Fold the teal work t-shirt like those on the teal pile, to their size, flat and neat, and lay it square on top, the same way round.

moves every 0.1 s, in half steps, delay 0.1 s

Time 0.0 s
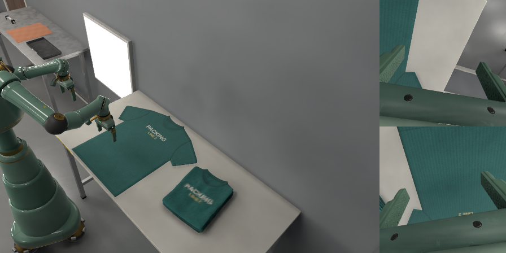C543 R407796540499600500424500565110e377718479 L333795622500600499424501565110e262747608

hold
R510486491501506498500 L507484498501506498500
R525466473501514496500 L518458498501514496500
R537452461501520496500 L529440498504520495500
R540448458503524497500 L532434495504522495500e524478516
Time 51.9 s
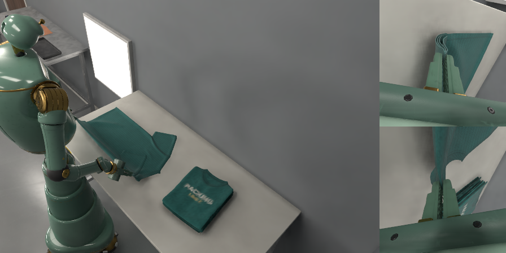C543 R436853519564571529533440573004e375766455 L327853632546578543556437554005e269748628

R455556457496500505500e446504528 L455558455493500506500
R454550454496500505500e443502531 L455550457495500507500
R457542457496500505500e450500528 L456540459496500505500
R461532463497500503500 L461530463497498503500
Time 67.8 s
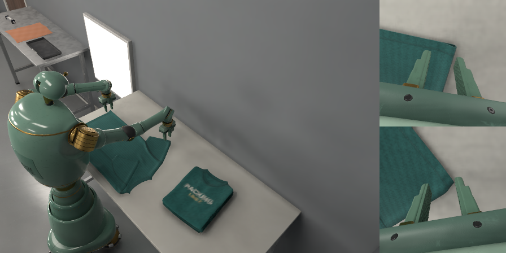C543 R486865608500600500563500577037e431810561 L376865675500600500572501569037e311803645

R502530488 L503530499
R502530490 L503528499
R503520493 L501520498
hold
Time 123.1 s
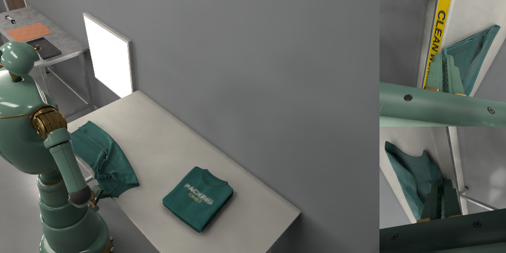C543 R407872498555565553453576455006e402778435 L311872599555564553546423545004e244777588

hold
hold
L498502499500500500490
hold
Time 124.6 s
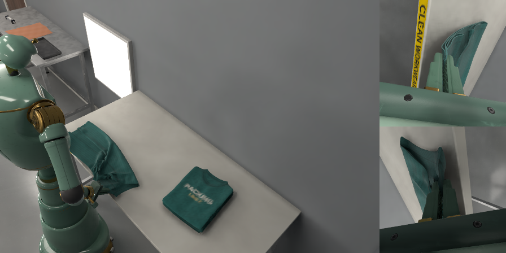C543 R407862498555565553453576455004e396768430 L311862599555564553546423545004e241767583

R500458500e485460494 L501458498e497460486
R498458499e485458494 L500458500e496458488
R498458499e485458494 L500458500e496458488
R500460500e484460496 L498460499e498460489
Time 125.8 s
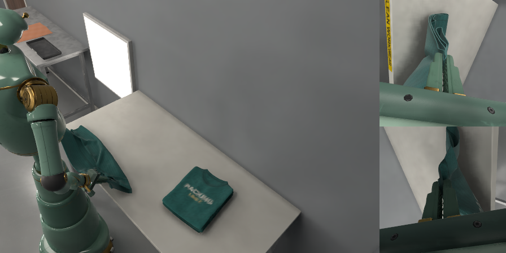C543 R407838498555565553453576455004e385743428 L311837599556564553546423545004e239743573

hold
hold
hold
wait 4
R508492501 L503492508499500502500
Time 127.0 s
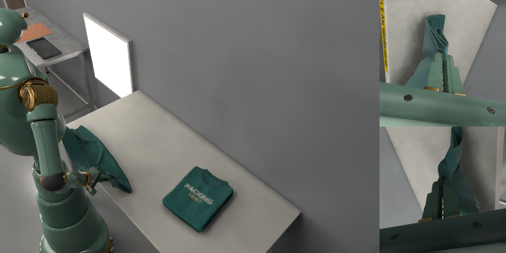C543 R411835499555565553453576455004e386742426 L312835602555565553546424545004e238742575

R552454516 L520452547
R551448522 L527446547499500502500
R548442525499500502500 L530442544499500502500
R543438527 L532440538499500504500
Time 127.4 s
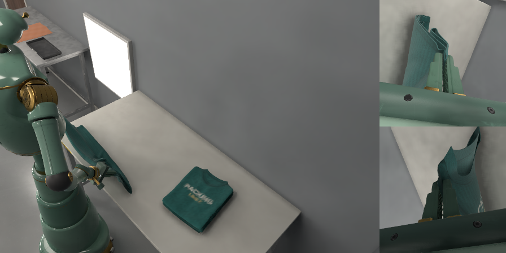C543 R421826502554566552453575454004e394738424 L316825611554566552547425546004e236738582

R540436529497500501500 L534438535e502476555
R538436530497500501500 L534436533497500501500e505476553
R538436530 L533436532497500501500e505476549
R536436529499500502500 L533436530
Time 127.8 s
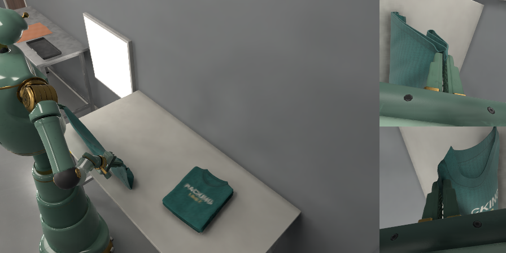C543 R429813508553568551452574453004e403732423 L323813619553568551549426547004e236733592

R534434528499500504500 L535436531499500502500
R536434529 L535436531499498504500
R537436532497500501500 L535436531
R539438532 L537438532
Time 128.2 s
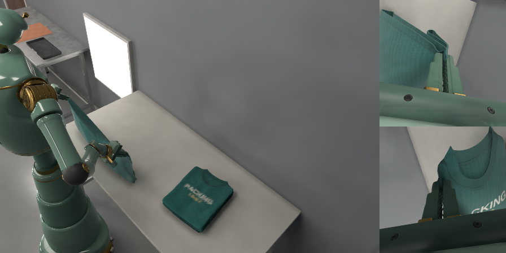C543 R436800514552569551450572452004e411727423 L330800625552569550550428548004e238729601

R539438532501500498500 L538438534501500498500
R540438535 L539440537
R540438535 L539440537501500498500
R542440536503500499500 L540440535501500498500
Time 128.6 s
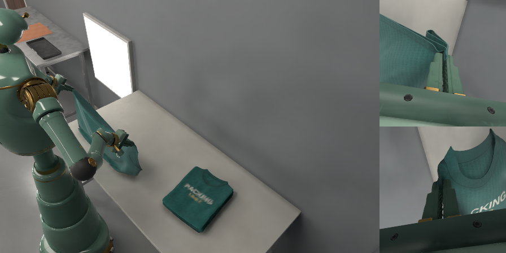C543 R445787521552569550451573452004e418723426 L338787632552569551550428548004e241726607

R542440536 L542440536503500497500
R542440536503500499500 L541442538
R540440535501500496500 L541442538
R539440537 L540442535501500498500
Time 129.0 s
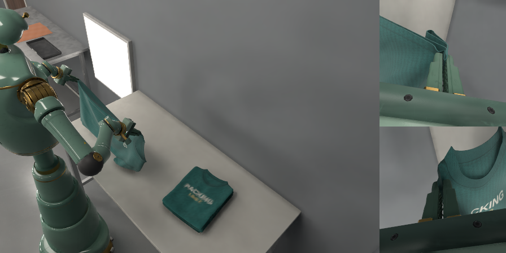C543 R453775529553568551451573453004e424721430 L347775640553568551549426547004e247726613

R541440538503500499500 L540440535
R541440538503500499500 L539442537503500497500
R539442537503500497500 L539440539503500497500
R539440537504500495500 L539440539504500495500
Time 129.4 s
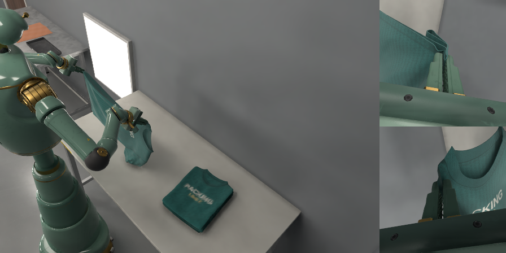C543 R462763537554567552452575454004e429720436 L356763647554567552548425546004e254726618

R539440537504502495500 L539440537504500495500
R541438538504502495500 L539440537504500495500
R539438539506500496500 L539440537504500495500
R537440536507500494500 L537442538507500494500
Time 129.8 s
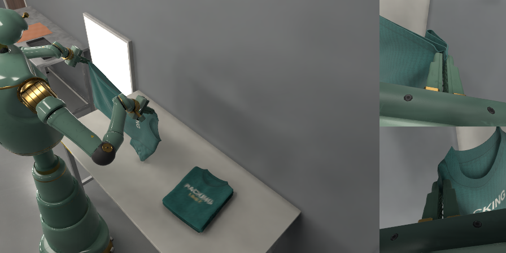C543 R470751545556564553454577456004e433721444 L364751655556564553546423544004e262726623

R536444533505500493500 L536444535507498494500
R531450529504500495500 L531452531
R527458525503500497500 L527458525503500497500
R521468519503500497500 L519468518503500497500
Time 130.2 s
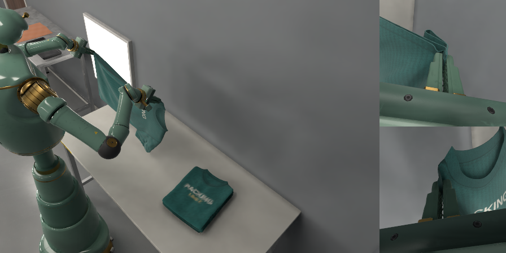C543 R478740552558560555457580458004e437720451 L372740663557560556543420542004e270725626

R514476514 L512476513
R506486507 L506486507501500496500
hold
hold
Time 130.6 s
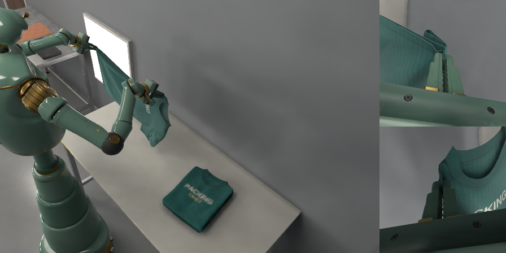C543 R481735555558559556458581459004e438720455 L375735666558559556542419541004e274724628

hold
hold
hold
hold
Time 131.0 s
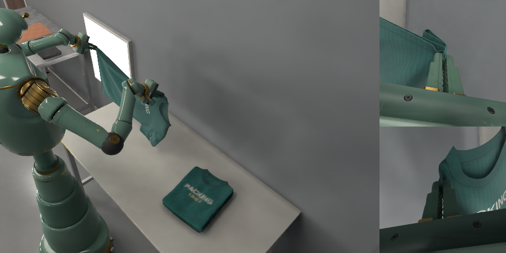C543 R481735555558559556458581459004e438720455 L375735666559558556542419540004e274724628

hold
L498498499
hold
hold
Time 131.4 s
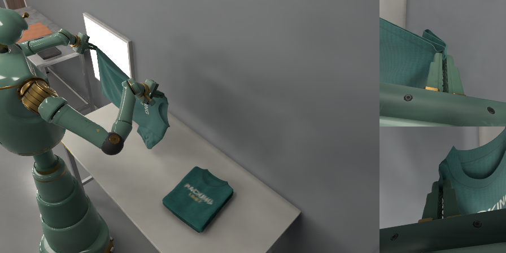C543 R481735555558559556458581459004e438720455 L375735666559558556542419540004e274724628

hold
hold
hold
hold
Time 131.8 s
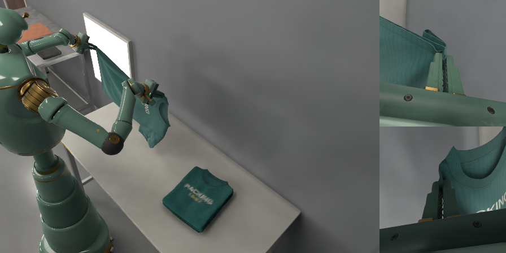C543 R481735555558559556458581459004e438720455 L375735666559558556542419540004e274724628

hold
hold
hold
hold
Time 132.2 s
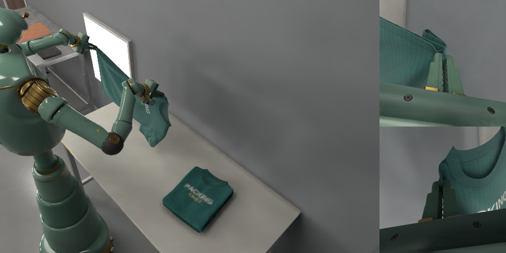C543 R481735555558559556458581459004e438720455 L375735666559558556542419540004e274724628

hold
hold
hold
hold
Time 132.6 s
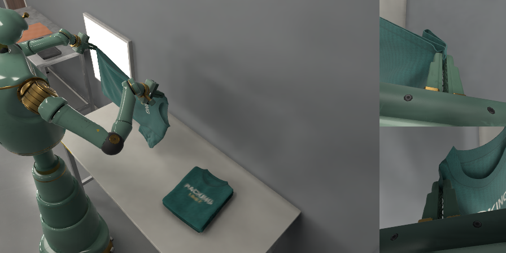C543 R481735555558559556458581459004e438720455 L375735666559558556542419540004e274724628

hold
hold
hold
hold
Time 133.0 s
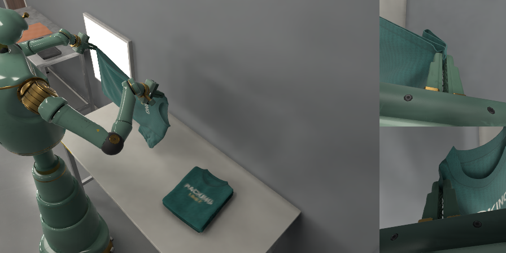C543 R481735555558559556458581459004e438720455 L375735666559558556542419540004e274724628

hold
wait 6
R501498496 L496498500
R502498494501500498500 L493498502
R503498493 L492498503
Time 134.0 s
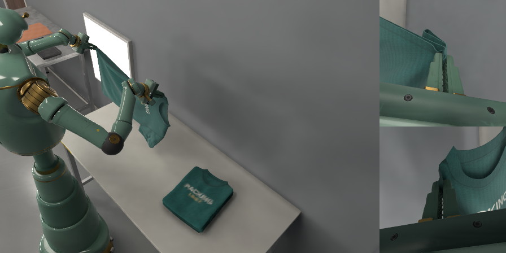C543 R481735555558559556458581459004e438720455 L375735666559558556542419540004e274724628

R503498493 L492498503
hold
L497500501502500501500
hold
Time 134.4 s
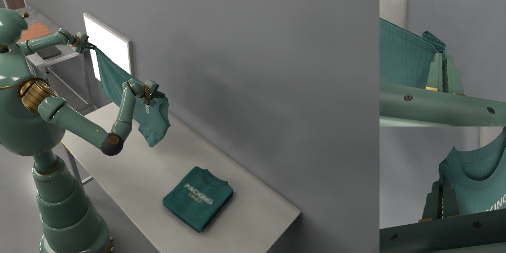C543 R482735554559558557458581459004e438719454 L374734666559558556542419540004e272723628

hold
hold
hold
hold
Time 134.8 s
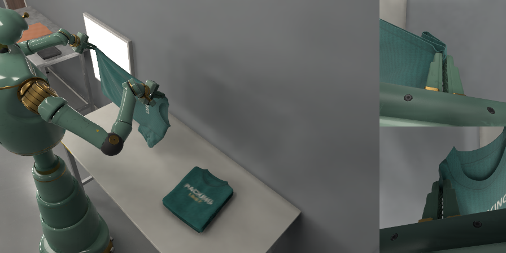C543 R482735554559558556458581459004e438719454 L374735667559558557542419540004e272723628

hold
hold
hold
hold
hold
